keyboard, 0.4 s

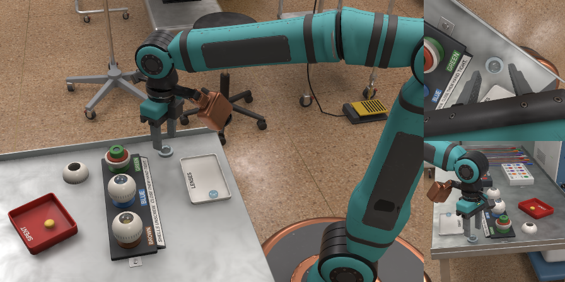R -102 749 931, 0 100 -1, 50 0 87, 50. Camera 1655, 1 63 78, 100 -1 0

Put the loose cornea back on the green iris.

> d1 f20
